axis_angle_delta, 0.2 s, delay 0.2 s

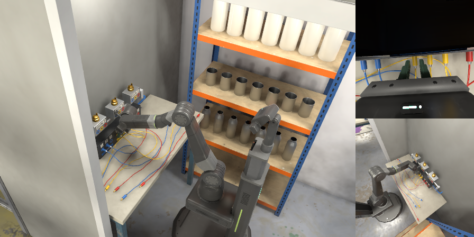R 686 41 873, 38 0 -93, 0 -100 0, 24. Base. Camera -249 1150 2256, 33 -68 -66, -88 -47 4

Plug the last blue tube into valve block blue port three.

position: -4.8 2.5 4.2; rotation: 0.00 0.00 1.00 8.1
base: 0.0 0.0 0.0
